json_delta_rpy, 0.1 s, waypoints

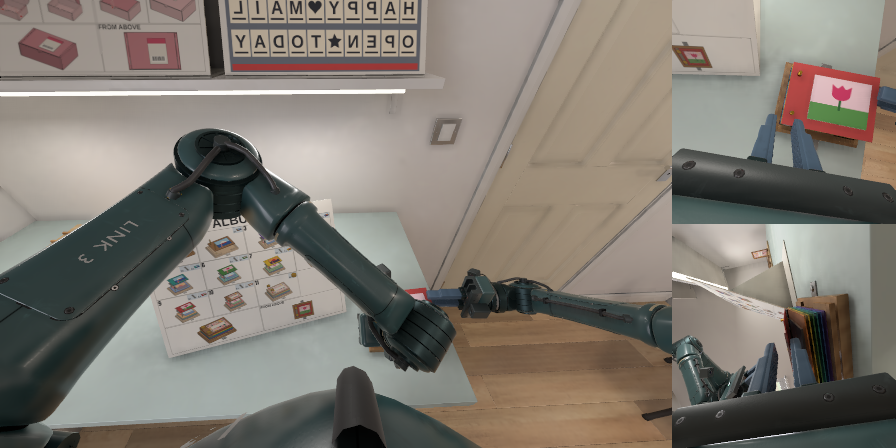R 443 -207 71, 0 99 -13, 3 -13 -99, 17. L 346 -69 113, 49 7 -87, 12 -99 -1, 20. Base. Head 4 39. Camera 115 6 558, 78 5 -63, 7 -100 0

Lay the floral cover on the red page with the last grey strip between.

{"right": {"position": {"x": -0.7, "y": -30.7, "z": 4.9}, "rotation": {"roll": -0.2, "pitch": 0.1, "yaw": 0.1}}, "left": {"position": {"x": 0.0, "y": -0.1, "z": -0.1}, "rotation": {"roll": 0.0, "pitch": 0.0, "yaw": -0.4}, "grip": 0.14}, "base": {"forward": 0.1, "left": -0.2, "turn_left": 0.0}, "head": {"pan": 0.0, "tilt": -0.1}}
